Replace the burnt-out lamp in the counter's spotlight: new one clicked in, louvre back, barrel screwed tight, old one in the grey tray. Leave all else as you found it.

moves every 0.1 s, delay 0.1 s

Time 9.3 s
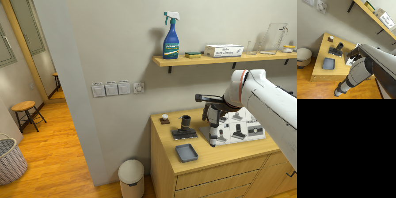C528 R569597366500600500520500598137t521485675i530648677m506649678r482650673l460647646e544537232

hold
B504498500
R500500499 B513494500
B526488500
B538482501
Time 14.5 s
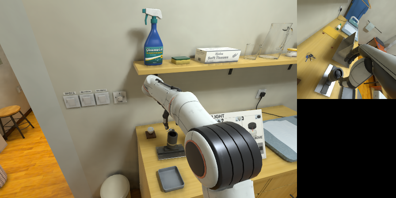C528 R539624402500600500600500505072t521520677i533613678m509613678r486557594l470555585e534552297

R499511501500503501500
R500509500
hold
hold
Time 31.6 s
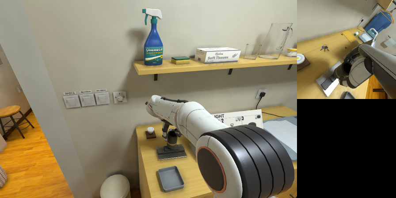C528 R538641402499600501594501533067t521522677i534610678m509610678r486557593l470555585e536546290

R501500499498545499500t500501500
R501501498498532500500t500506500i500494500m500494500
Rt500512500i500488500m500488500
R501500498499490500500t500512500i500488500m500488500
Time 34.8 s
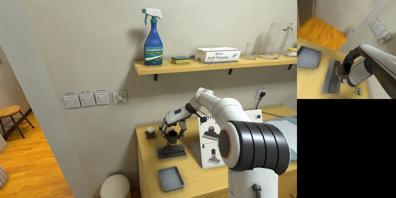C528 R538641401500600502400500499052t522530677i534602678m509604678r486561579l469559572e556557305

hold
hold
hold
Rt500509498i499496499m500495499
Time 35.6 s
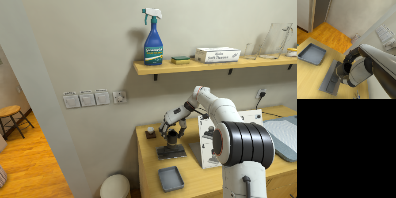C528 R538641401500600500400500496055t521529677i534604678m509606678r486561579l469559572e556558307

R500499498500536500500t500498500i500502500m500502500
R500498497501543500500t500493500i500505500m500505500r500499502l500499502
R500497498502544500500t500495500i500505500m500503500r500500505l501496504
R499498499502542500500m500502500r500498505l500499506
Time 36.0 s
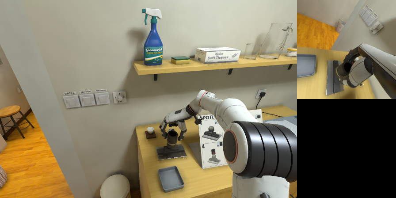C528 R538642401500600498415501552065t521523677i534609678m509610678r486560582l469558574e554547291

R499498499502537500500r500497509l501499504
R499498499502534500500l500501505
R500497499502529499500r500501505l501498506
R500498498502524499500r500500503
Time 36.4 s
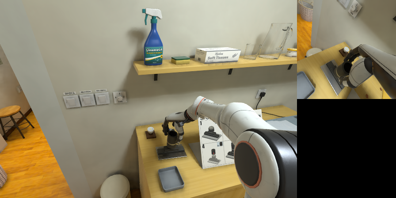C528 R538641401499600498452501588066t521523677i534610678m509610678r486558590l469557581e550541279

R500499498502521499500r500500503l501499504
R499499499501520499500
R499498499501520499500r500499502
R499498499501520499500
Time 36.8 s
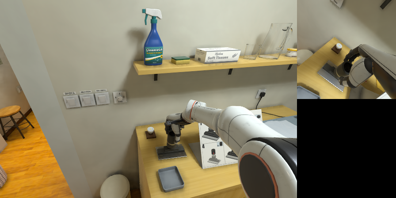C528 R538642401499600499481501598066t521523677i534610678m509610678r486558593l470556585e548539274

R500498499501519499500
R500498500500519499500
R500499499500519499500
R500499499500519499500
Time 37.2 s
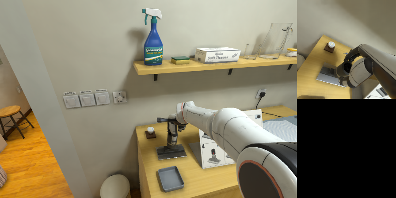C528 R538641401499600500514501599066t521523677i534610678m509610678r486557594l470556585e546539272

R500499499500521499500
R500499500500524499500
R500498500500526498500
R501498500500528498500
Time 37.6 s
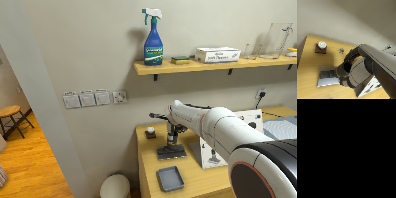C528 R538641401499600500544501590066t521523677i534610678m509610678r486557594l470556585e544539274

R501499500500535499500
R500500500500542499500
R500500500499546499500
R500500500499546499500
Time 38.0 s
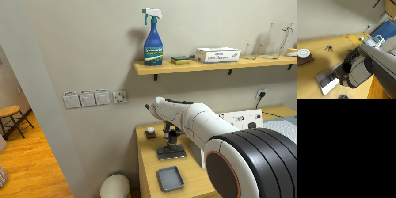C528 R538641402499600501587501549066t521523677i534610678m509610678r486557594l470556585e538544285

R501500500499546499500
R501500499499545499500t500501500
R500501499498532500500t500506500i500494500m500494500
Rt500512500i500489500m500488500
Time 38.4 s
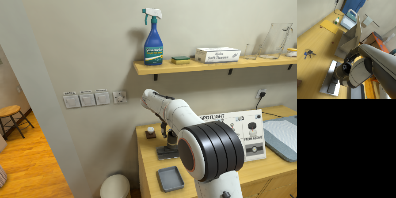C528 R538641402500600501599500490064t521524677i534609678m509609678r486557594l470556585e533555302

R501500498499490500500t500512500i500488500
R501499498499470500500t500502499i499501500m500500499r500500499l500500499
R500498498500458500500t501507498i499502499m500499498r500500496l500500497
R500499497500454500500t500513497i499499499m500496498l501500496
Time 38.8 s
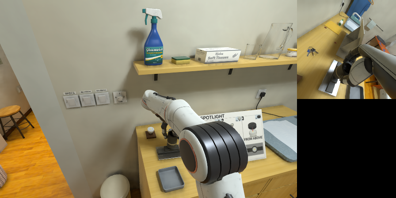C528 R538641402500600499597500525055t522528676i533604678m509604677r486557593l470556584e535549293

R501498497501453500500t500514498i500496500r500500496l501501496
R501498498501454501500t499514498i500494500m500493499r500500496l501501496
R501498498501456501500t499514498r500500496
R501498498502464501500t499514498i499494499m499492499r500501496l501501497
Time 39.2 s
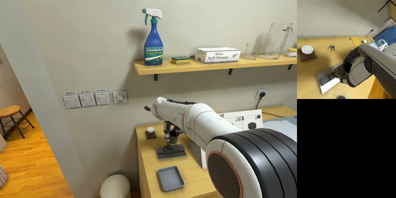C528 R538641402501600498558501581052t522530676i534602678m509603678r486557587l470557579e542541278

R501498497502471501500r500501496l500501497
R501499498501474501500m500492498r499501496l500501497
R502499498500475501500r499501496l500501497
R502499498500478501500
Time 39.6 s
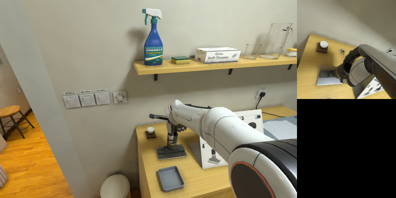C528 R537641401501600499521501598052t522531677i533603678m509604678r486558583l470558575e545539273

R501499498501481501500t499514497r500502497l500501497
R501499498501481501500
R502499498500481501500
R502499499500481501500r499502499
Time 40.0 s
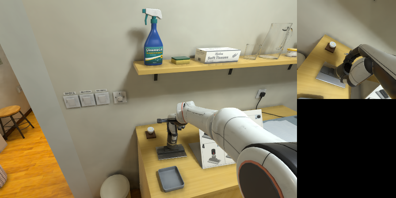C528 R538641401501600500488500599052t522531676i534603678m509604678r486560580l469559572e547539272

R502499499500480501500
R502499499500480501500
R501499499500480501500
R501499499500479501500
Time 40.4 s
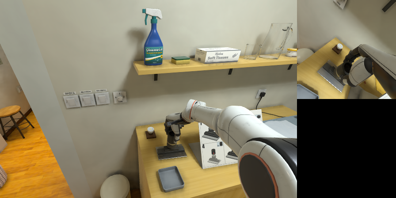C528 R538641401501600500463500593052t522531676i534603678m509604678r485561579l469559572e549540276

R501499499500476501500
R502499499499472501500
R502499499499469501500
R502499499499464501500
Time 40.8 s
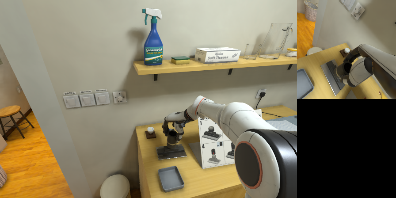C528 R538641401501600500429501570052t522530676i534602678m509604678r485561579l469559572e552543284

R502500499499458501500
R502500499499455501500
R502499500498454501500
R501499500498461501500t498514498
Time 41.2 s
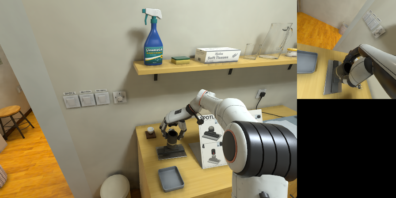C528 R538641401500600502401500512052t522531676i534602678m509604678r485561579l469559572e556553301

R501500500498478500500
hold
R500500499
hold
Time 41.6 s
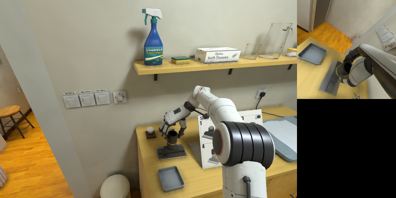C528 R538641401500600500400500493052t521530677i534602678m509604678r485561579l469559572e556558308

Rt499509498i500496499m500495498
Rt500502500i500499500m500499500
R500500499500501500500t500499500i500501500m500501500
Rt500499500i500502500m500501500
R501499499500506500500t500498500i500503500m500502500
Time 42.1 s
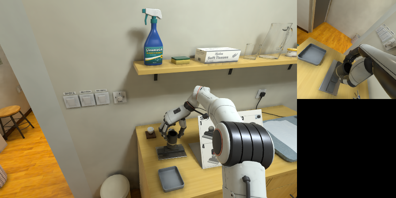C528 R538641401500600500400500494055t521528677i534604678m509605678r485561579l469559572e556558307

R500499499500523500500t500498500i500503500m500503500
R500498498501538501500t500494500i500506500m500506500r500499502l500499502
R500498497501544501500m500504500r501495505l501496504
R500498498502544500500i500503500r500497508l501497507
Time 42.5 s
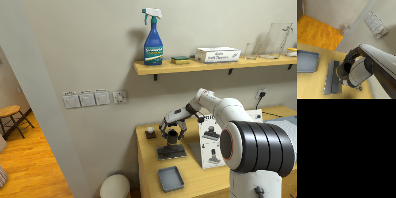C528 R538641401500600498409501541065t521524677i534610678m509610678r486559582l469558574e555549295

R500498499502540499500t501499500r500499505l501499505
R500497498502536499500r500500504l501500503
R499498498502533500500r500500503l500501504
R499498499502529500500l500501504
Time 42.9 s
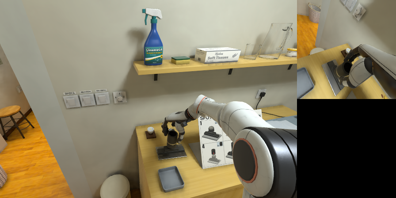C528 R538641401499600498445501583067t521522677i534610678m509611678r486557588l469556580e551541281

R500498499502524499500r500500503l500500504
R500498499501521498500r500500503
R500498499501520499500r500500503
R500499499501519499500r500500503l501499501
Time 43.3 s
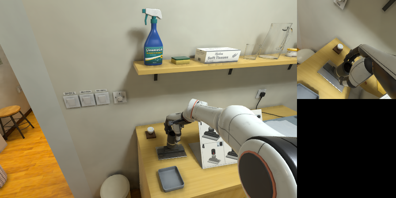C528 R538641401499600499476501597067t521522677i534610678m509611678r486557592l469556584e549539274

R500498499501519499500
R499498499501519499500r500500501
R500498499501519499500
R500499499500519499500
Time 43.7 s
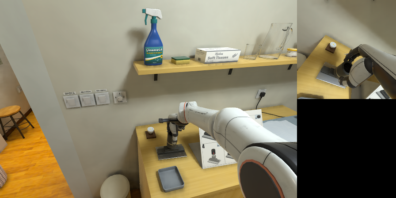C528 R538641401499600500504500600067t521522677i534610678m509611678r486557594l470555585e547538272

R500499499500520499500
R500499500500522499500
R500499499500525499500
R501499500500527498500
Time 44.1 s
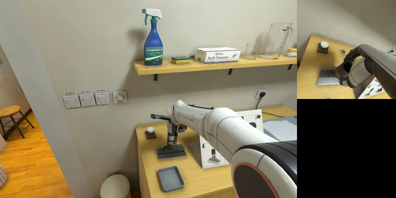C528 R537641401498600500537501593067t521523677i534610678m509611678r486557594l470555585e544539273

R501498500500530498500
R501499500500537499500
R501499500499544499500
R501500500499547499500
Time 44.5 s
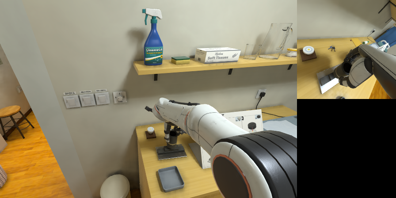C528 R538641401499600501580501560067t521523677i534610678m509611678r486557594l470555585e539542282

R500500500499547499500
R500500499499546499500
R501500499498543500500t500503500i500498500m500498500
R501501499498527500500t500508500i500492500m500492500
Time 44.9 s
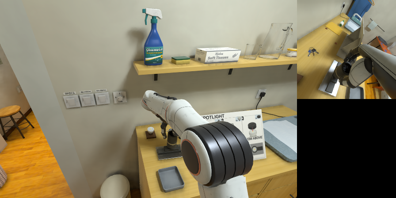C528 R538641402499600501599501490065t522524677i534609678m509609678r486557594l470555585e533553300

R501501499499506500500t500512500i500488500m500488500
R501499498499483500500t500501500i499500500m500499500
R501499498499465500500t500505499i499500500m500499499r500500498l500500499
R500499498500456500500t500511498i499498499m500497498r500500496l501500496
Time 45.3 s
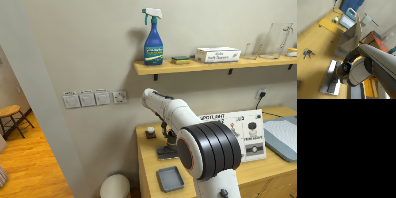C528 R538641402500600499599500513056t522528677i533605678m509605678r486557594l470555584e534551296

R500498497501453500500t500516497i500493499m499494498r500500496l501501496
R501497497501453500500r500500496l501501496
R501497497501453500500t500515497i499493499m500493498r500500496l501501496
R501497498501458501500i499493499r500500496
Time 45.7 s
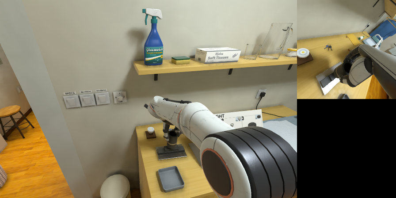C528 R538641401501600498567501575052t523530676i534603678m509604677r486557588l470556579e541541279

R502497498502467501500m500492499r500501496l500501497
R502497498502472501500r500501496l500501497
R501498498501474501500r500501496l500501497
R501498498501477501500
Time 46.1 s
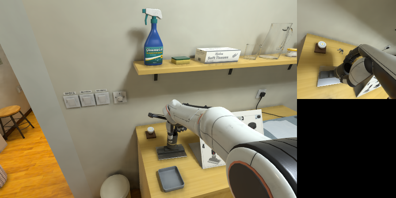C528 R537641401501600499522501597052t523531676i534603678m509604678r486558583l470558575e545539273

R502498498501479501500t499514498r499501497l500501497
R502498498500481501500
R502498498500481501500
R502498499500481501500m500492498r500502499l500501499
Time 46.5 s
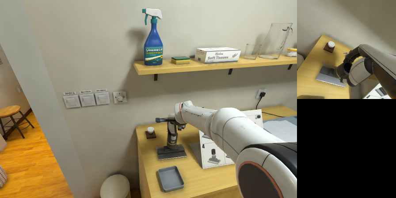C528 R537641401501600500497500600052t523531677i534603678m509604678r486558580l469559573e547539272

R502498499500480501500
R501498499500480501500
R502498499500480501500r499502499
R502498499500479501500
